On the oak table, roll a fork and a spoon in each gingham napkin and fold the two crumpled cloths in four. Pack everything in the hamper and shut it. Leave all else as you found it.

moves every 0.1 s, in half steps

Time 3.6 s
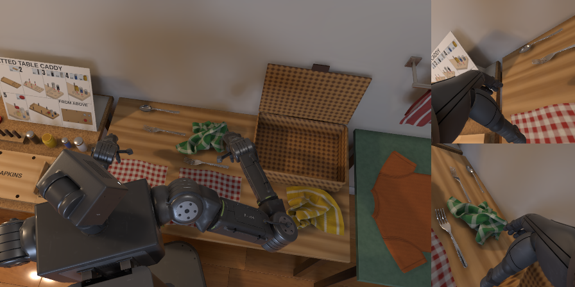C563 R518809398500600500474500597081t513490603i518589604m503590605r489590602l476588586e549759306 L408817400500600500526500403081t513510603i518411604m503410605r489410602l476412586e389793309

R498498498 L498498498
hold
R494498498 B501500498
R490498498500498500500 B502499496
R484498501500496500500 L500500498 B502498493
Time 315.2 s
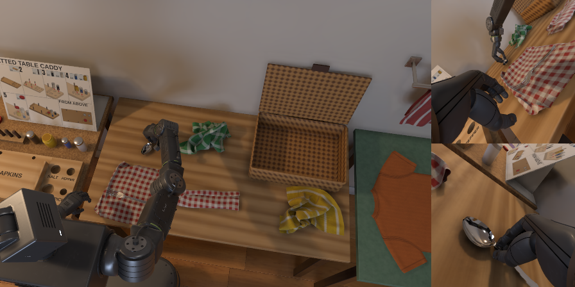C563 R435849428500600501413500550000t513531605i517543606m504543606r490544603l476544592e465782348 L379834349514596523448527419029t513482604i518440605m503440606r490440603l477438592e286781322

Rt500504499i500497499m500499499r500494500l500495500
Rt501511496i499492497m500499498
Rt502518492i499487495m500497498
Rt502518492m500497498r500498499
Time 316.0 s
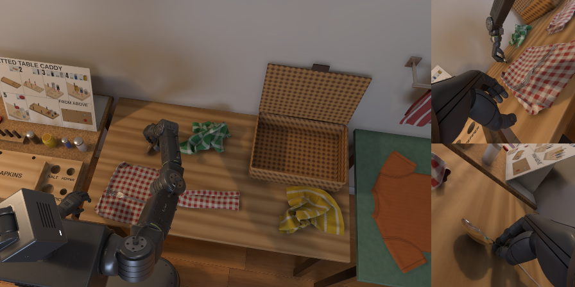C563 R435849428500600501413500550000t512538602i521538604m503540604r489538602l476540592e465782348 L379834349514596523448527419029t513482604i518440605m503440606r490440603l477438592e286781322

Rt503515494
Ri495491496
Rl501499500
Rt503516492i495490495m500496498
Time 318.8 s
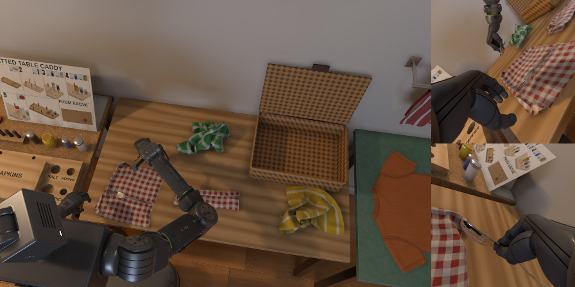C563 R430831402497600506445493583000t511538603i517541605m504540605r489538602l475542592e493795323 L379834349514596523448527419029t513482604i518440605m503440606r490440603l477438592e286781322

R481492429506540504500t504516493i499488495l500498499
R477496431508538504500m500495497
R475500433508538502500
R475504435508538502500i498492497l499499500
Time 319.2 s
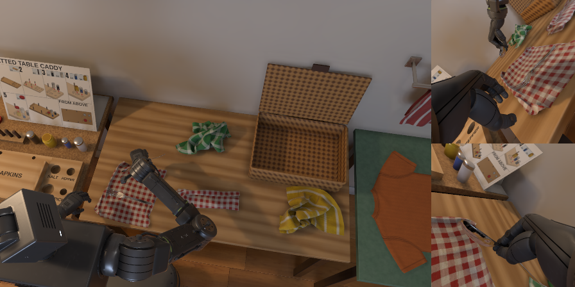C563 R427831391497599511464489593000t511538603i520538604m504540605r489538602l475541592e491802314 L379834349514596523448527419029t513482604i518440605m503440606r490440603l477438592e286781322

R473506435508538502500
R473508435510538502500e462540450
R473508435510538502500l500498499
R473508435510538502500
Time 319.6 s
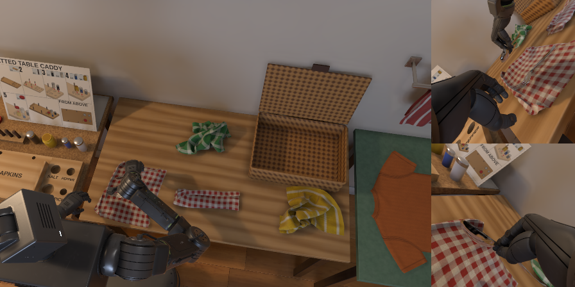C563 R422832381499599516484484597000t512538603i520539604m504540605r489538602l475541592e485808305 L379834349514596523448527419029t513482604i518440605m503440606r490440603l477438592e286781322

R471508437510538502500e435544435
R471508435510538502500t504516492e404552404
R473508437510538500500e389548389
R477508439508538500500e391534391
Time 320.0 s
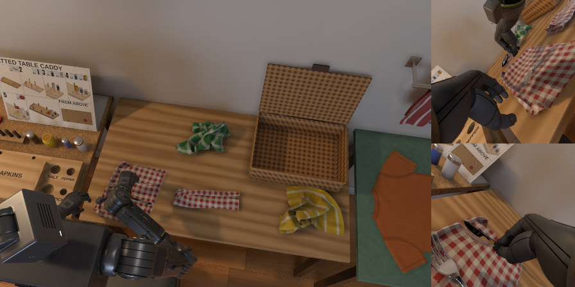C563 R418833372501598522505478597000t512539602i520539604m504540605r489538602l476541592e473816292 L379834349514596523448527419029t513482604i518440605m503440606r490440603l477438592e286781322

R479508443508534500500e406520404
R482506451506528500500i497491496e427510425
R486506463506522500500e443504442
R493502476
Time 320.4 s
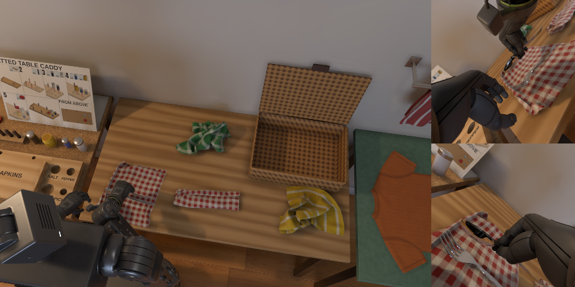C563 R415834364505597525521475594000t512539602i521538604m504540605r489538602l476541592e460818279 L379834349514596523448527419029t513482604i518440605m503440606r490440603l477438592e286781322

R495502486502508500500i495493497
R500500494l500499500
Ri496492496
Ri499489495
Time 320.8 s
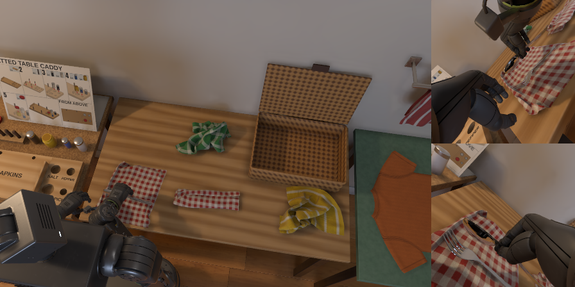C563 R414835362506597525525474593000t510539602i516540605m503541605r489538602l475541592e457818277 L379834349514596523448527419029t513482604i518440605m503440606r490440603l477438592e286781322

Rt506516493l501498499
hold
Ri498491496
Rl500499500
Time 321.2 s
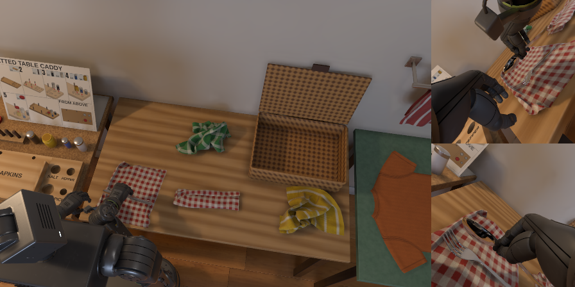C563 R414835362506597525525474593000t512539602i519538604m504540605r489538602l476540591e457818277 L379834349514596523448527419029t513482604i518440605m503440606r490440603l477438592e286781322

R502500500i497492496
hold
hold
R500502500504500496500
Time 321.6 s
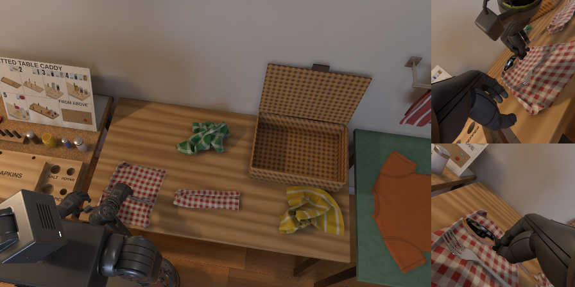C563 R414835362506597525525474593000t512539602i520538604m504540605r489538602l476541592e457818277 L379834349514596523448527419029t513482604i518440605m503440606r490440603l477438592e286781322

R500506500506502492500e487498489
R502512502509504488500l500498499e479498483
R502514504513504485500e475498479
R502516504515506483500e477498481
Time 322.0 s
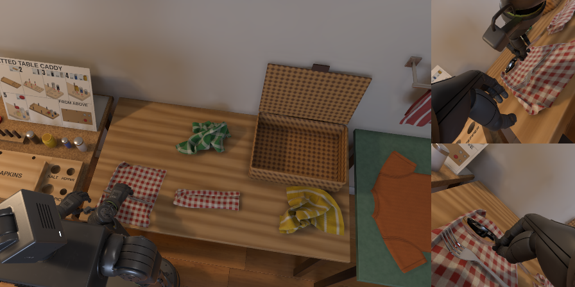C563 R414836363512595529525469592000t512539602i520538604m504540605r489538602l476541592e455818275 L379834349514596523448527419029t513482604i518440605m503440606r490440603l477438592e286781322

R502516506515504481500e477498483
R502518504515506481500t504516492l500499500e477498485
R502518506515504481500e477498487
R500518504515506481500
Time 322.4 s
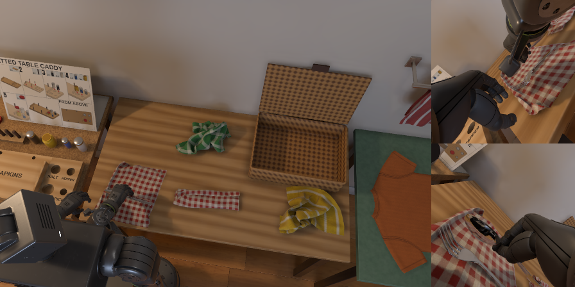C563 R415839365523590536523459588000t512540602i520538604m504540605r489538602l476540592e451818272 L379834349514596523448527419029t513482604i518440605m503440606r490440603l477438592e286781322

R500518504515504481500l501498499
R500520504513504483500
R502522504511502487500
R502526502508502492500l500499500
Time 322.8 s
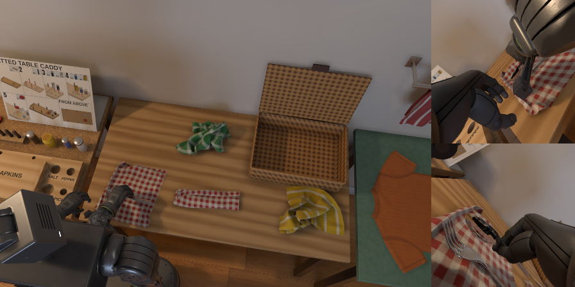C563 R415842366532585542521450584000t512540602i520538604m504540605r489538602l477540591e450818273 L379834349514596523448527419029t513482604i518440605m503440606r490440603l477438592e286781322

R502526500
R502524500
R502518498
R502512498
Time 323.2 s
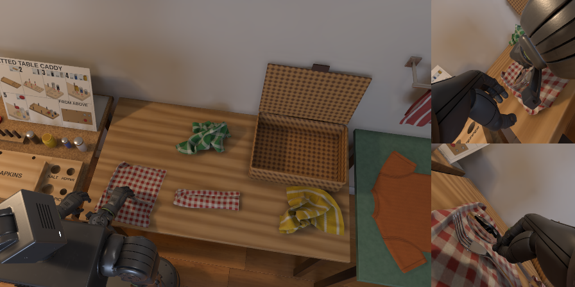C563 R415846366534583544520448583000t512540602i520538604m504540605r489538602l476540592e450818273 L379834349514596523448527419029t513482604i518440605m503440606r490440603l477438592e286781322

hold
hold
hold
Rt503512494i497494497m500496498
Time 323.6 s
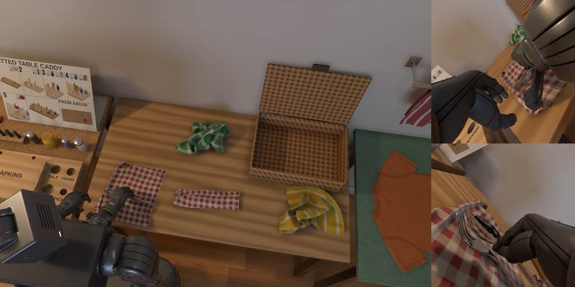C563 R415847366534583544521448583000t512540602i520538604m504540605r489538602l476540592e450818273 L379834349514596523448527419029t513482604i518440605m503440606r490440603l477438592e286781322

Rt501504498i499498499m500499499
Rt500499500i500501500m500501500r500501500l500501500
Rt500498501i500501501m500501500r500502500l500502500
Rt500497501i500502501m500502500r500503500l500503500
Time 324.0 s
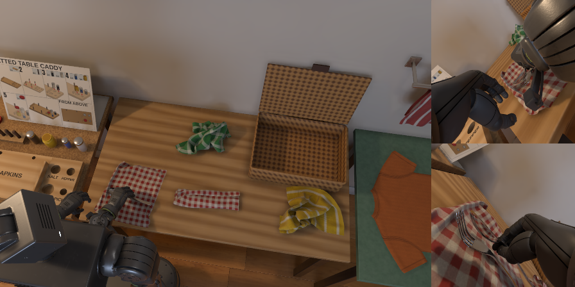C563 R415847366534583543521448583000t512540602i521539605m503542605r490539602l476540592e450818273 L379834349514596523448527419029t513482604i518440605m503440606r490440603l477438592e286781322

Rt500496501i500502501m500502500r500503500l500503500
Rt500491501i501507501m500507500r500507500l500507500
Rt501481502i501514501m500511500r500514500l500513500
Rt501477502i499516501m500516502l500516500
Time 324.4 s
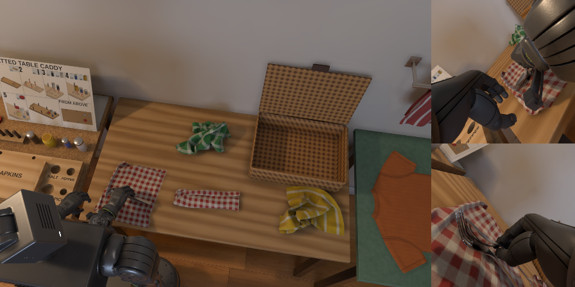C563 R415847366534583543521448583002t512532603i521545606m503548605r489546602l476547592e450818273 L379834349514596523448527419029t513482604i518440605m503440606r490440603l477438592e286781322

Rm500510500r500508500l500511500
R502502498t501484501i498507499r500507500l500507500
Rt502485501i498503499
Rt502485501
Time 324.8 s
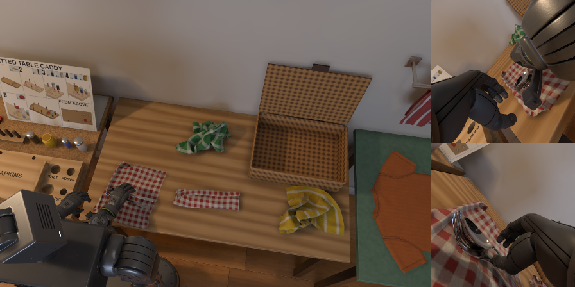C563 R415846366534583544521448583023t512522603i519557606m503558605r489557602l476559592e450818273 L379834349514596523448527419029t513482604i518440605m503440606r490440603l477438592e286781322

Rt502486501r500501500
Rt502487501
hold
Rt503491501
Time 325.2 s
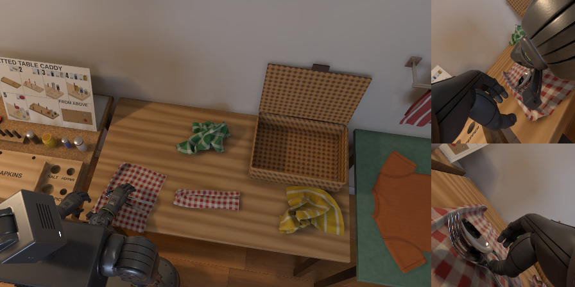C563 R415846366534584543521448583031t512514604i518558605m503558605r489558602l476560592e450818273 L379834349514596523448527419029t513482604i518440605m503440606r490440603l477438592e286781322

Rt503493501
Rt503494501
Rt503495501
hold
Rt503496501
hold
Rt503496501
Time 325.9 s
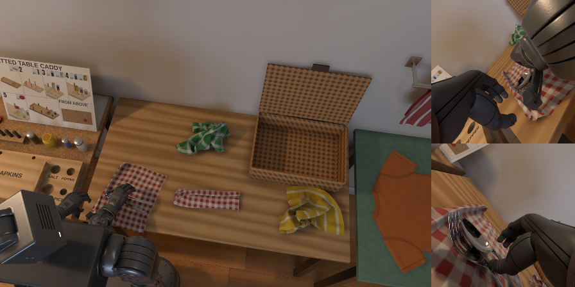C563 R415846366534583543521448583030t512515605i518558605m503558605r489558602l476560592e450818273 L379834349514596523448527419029t513482604i518440605m503440606r490440603l477438592e286781322

Rt503497501
hold
Rt503497501
hold
Rt503498500
R502498500
R502486500
R504472496
R506456492500498502500t500501500
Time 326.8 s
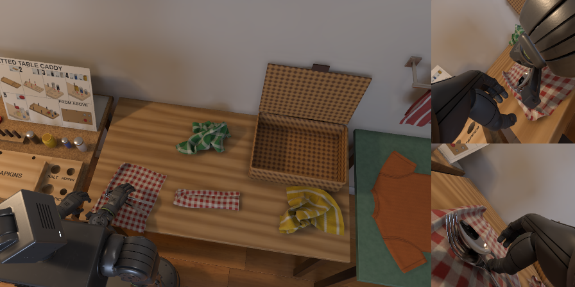C563 R415845366534584543521448583031t515514605i518558605m503558605r489558602l476560592e450818273 L379834349514596523448527419029t513482604i518440605m503440606r490440603l477438592e286781322

R511454487496492504500t498504500
R519458485492484506500t498505499
R525466483488476509500t498505499
R531470483486472511500
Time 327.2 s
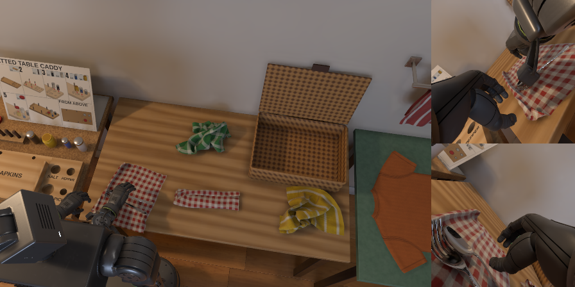C563 R417838364528586542516452586026t513519604i518558605m503558605r489558602l476560592e454817270 L379834349514596523448527419029t513482604i518440605m503440606r490440603l477438592e286781322

R533472481484470511500
R533474481485470513500
R533474479485470513500
R533474481485472513500e584484502
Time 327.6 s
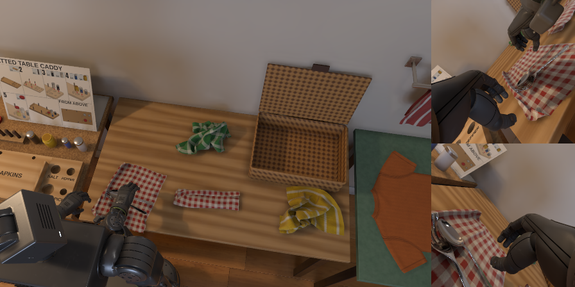C563 R422834361516591538504461592025t512520604i518558605m503558605r489558602l476560592e465816267 L379834349514596523448527419029t513482604i518440605m503440606r490440603l477438592e286781322

R533474481485470513500
R533474481485470513500
R531476481486470511500
R529476481486474511500
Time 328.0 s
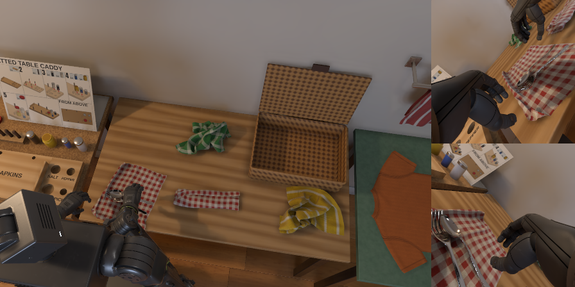C563 R427830358504595532491468594025t512520604i518558605m503558605r489558602l476560592e479812269 L379834349514596523448527419029t513482604i518440605m503440606r490440603l477438592e286781322

R525478485488476509500
R521482487490482508500
R516488489492486506500
hold
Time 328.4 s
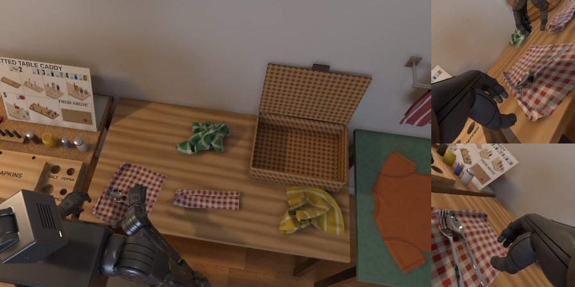C563 R430828355496596527482473595025t512520604i518558605m503558605r489558602l476560592e490808270 L379834349514596523448527419029t513482604i518440605m503440606r490440603l477438592e286781322

hold
hold
hold
hold
R500502496500494498500t500498500i499503500m500503500r500503500l501503500 L502500498500506502500m500499500l500499500
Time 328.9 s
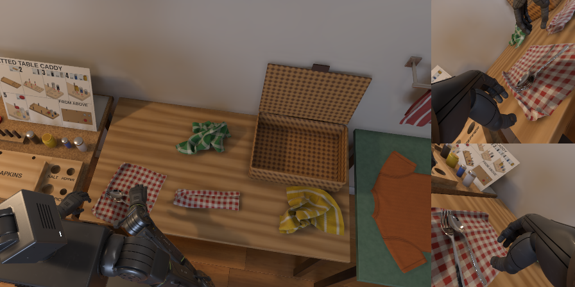C563 R430827355495597525481474595025t512520604i518558605m503558605r489558602l476560592e491807271 L379834349514596523448527419029t513482604i518440605m503440606r490440603l477438592e286781322

R500504490500488496500 L506502498500514504500
R497508484500480494500 L508504496502524506500
R497512480498474492500l500501500 L512506493502532508500
R497514476498470490500 L512506491502536510500
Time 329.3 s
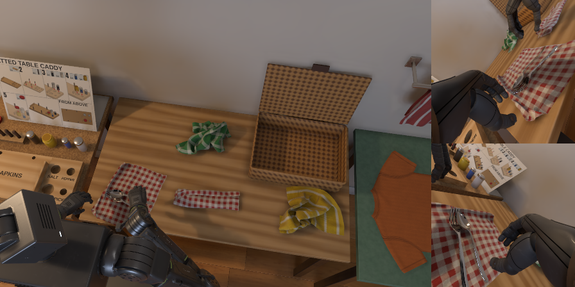C563 R430829353495597524470475592030t512518604i517561605m503561605r489561602l477563592e495805271 L380834348514597522437526427029t513482604i518440605m503439606r490440603l477437592e286780323

R497514476498468490500 L514508491502538510500
R497514476498468490500 L514506491500540510500
R497514476498468490500 L514506491500540510500
R497514474498470490500 L514506491502540510500
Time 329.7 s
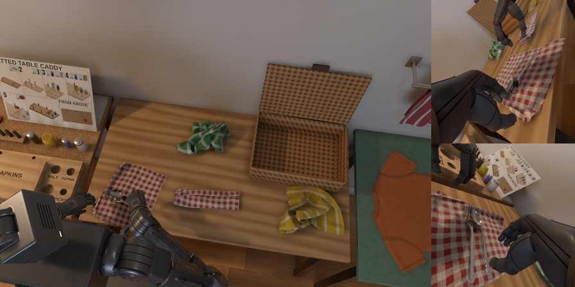C563 R429831349497597522452479585030t512518604i517561605m503561605r489561602l477563592e501801273 L382836347513597520421522442029t513482604i518440605m503439606r490440603l477437592e286777326

R497514474498470490500 L514506491502538510500
R495514474498470492500 L514506491502538510500
R495514476498468492500 L514506491500538510500
R495514476496468492500 L514506491502538510500
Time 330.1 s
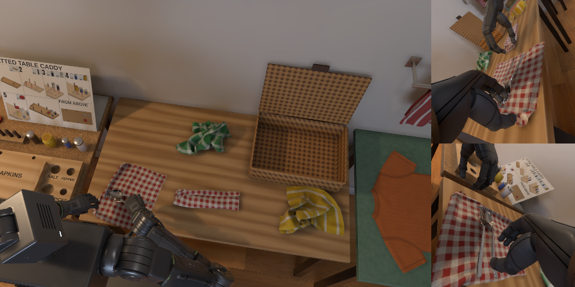C563 R429834345498598521438483576030t512518604i517561605m503561605r489561602l477563592e505797275 L385837346511598519410518461029t513482604i518440605m503439606r490440603l477437592e287776330

R497512476496468490500 L512508491502538510500
R497512474498468490500 L512508491502538510500e514484541
R497514474498468490500 L512508493500538510500e516482545
R495514474498468490500 L514506491500540510500
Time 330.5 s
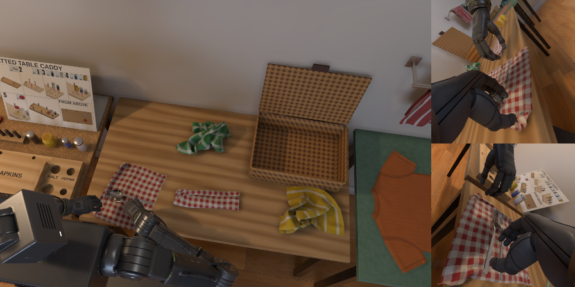C563 R428836341500598519424488564030t512518604i517561605m503561605r489561602l477563592e509794279 L386838345510598518403513481029t513482604i518440605m503439606r490440603l477437592e289774336

R495514474498468490500 L514506491500540510500
R495514476498470490500 L514506491502538510500
R497514476498470490500 L514506491502538510500
R497514474498470490500 L512506491502538510500
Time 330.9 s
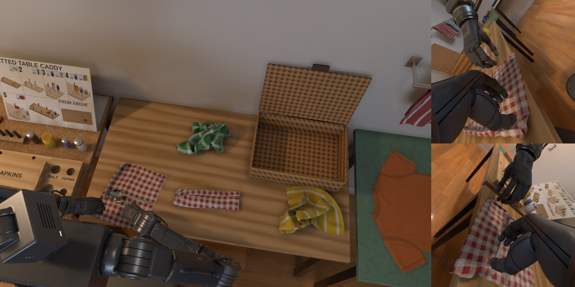C563 R427838338503598518414493551030t512518604i517561605m503561605r489561602l477563592e511792282 L389839344508598517400508502029t513482604i518440605m503439606r490440603l477437592e292772343

R497512474498468492500 L512506491502538510500
R495512476498470492500 L512506491502536510500
R495512478498472492500 L512506493500534510500
R497510482498478492500 L510504494500528508500
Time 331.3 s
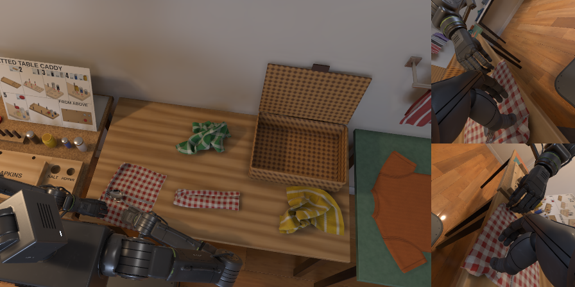C563 R427840334504598518407498536030t512518604i517561605m503561605r489561602l477563592e512790285 L390841343506598517402502522029t513482604i518440605m503439606r490440603l477437592e297769351

R497506486498482494500 L508502496500522506500
R498504490 L504502496500514504500
hold
hold
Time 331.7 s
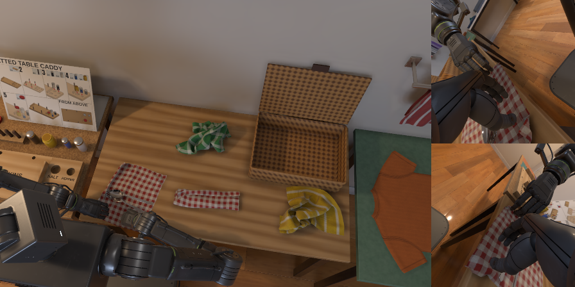C563 R427841333505598517405500530030t512518604i517561605m503561605r489561602l477563592e513790286 L391841342505599516405500530029t513482604i518440605m503439606r490440603l477437592e301766355

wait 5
R498500498
hold
hold
hold
R500504498 L500504498
R502510498 L500510498
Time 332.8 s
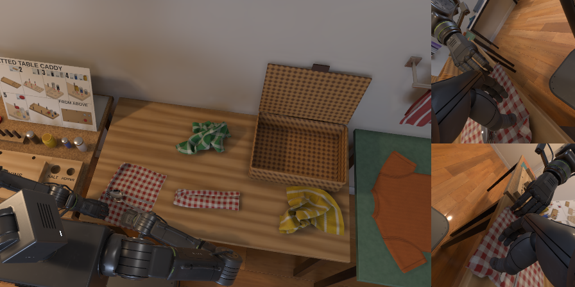C563 R426842333505598517405500530030t512518604i517561605m503561605r489561602l477563592e512790286 L391841342505599516405500530029t513482604i518440605m503439606r490440603l477437592e301766355

R502518498 L498518498
R504524498 L496522498
R504526498 L496526498
R504526498 L496528500
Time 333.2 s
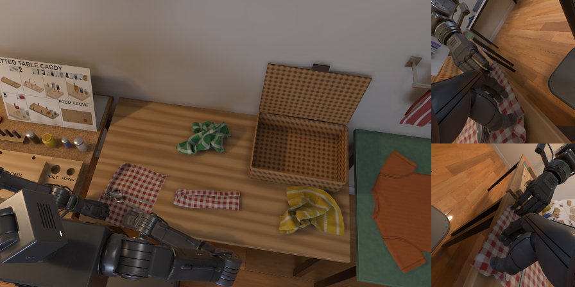C563 R427845333505598517405500530030t512518604i517561605m503561605r489561602l477563592e512791286 L391845342505599516405500530029t513482604i518440605m503439606r490440603l477437592e301768355

R504526498 L496526500
R502524498 L496524500
R502520498 L496520498
R502516498 L498516498
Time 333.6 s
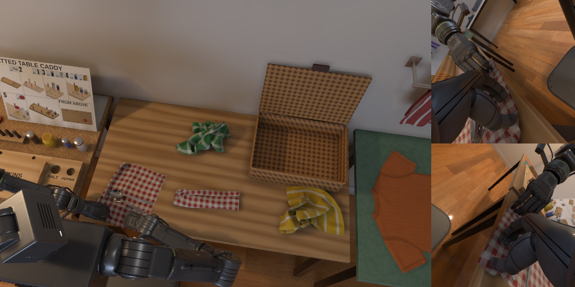C563 R427849333505598517405500530030t512518604i517561605m503561605r489561602l477563592e512791285 L390849342505599516405500530029t513482604i518440605m503439606r490440603l477437592e302770354

hold
hold
Ri501500500 Li500499500
L498504500
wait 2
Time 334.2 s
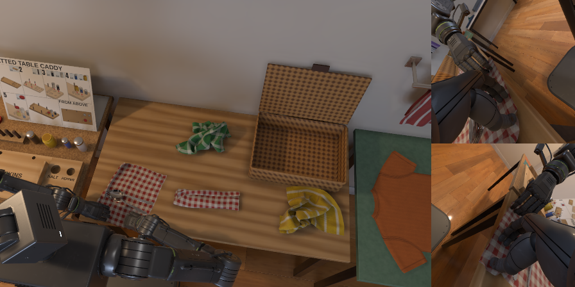C563 R427849333505598517405499530030t512518604i517561605m503561605r489561602l477563592e512791285 L390849342506599516405501530029t513482604i518440605m503439606r490440603l477437592e302770354

R500504498t500504500i500496500m500495500r500495500l500495500 L500504500t500496501i500503501m500506500r500506500l500506500
R498504498 L502504498
R496504498m500495500r500495500 L504504498t500496500i500504500r500506500
R496504500t500503500i501496500m500495500r500495500l500495500 L504504498t500494500i500506500m500506500r500506499l500505500
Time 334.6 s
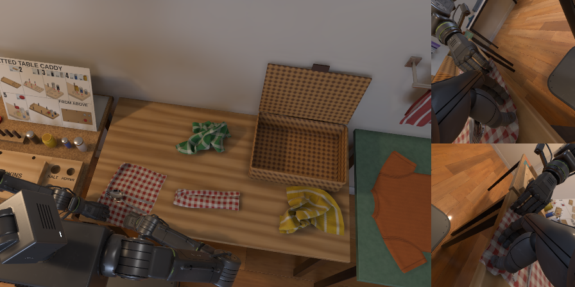C563 R427849333505598517405499530023t512522604i517559605m503555605r489556602l477558592e511792285 L391849342506599516405501530022t512478605i517442605m503445606r490446603l477443592e302771354

R496504500t500503500i501496500m500495500r500495500l500495500 L504504498t500494500i500506500m500506500r500506500l500505500
R496504500t500503500i501496500m500495500r500495500l500495500 L504504498t500495500m500506500r500506500l500505500
R496504498t500503500i500496500m500495500r500495500l500495500 L504506498t500494500i500507500m500506500r500505500l501505500
R496504498t500503500i500496500m500495500r500495500l500495500 L504506498t500494500i500507500m500506500r500506500l501505500
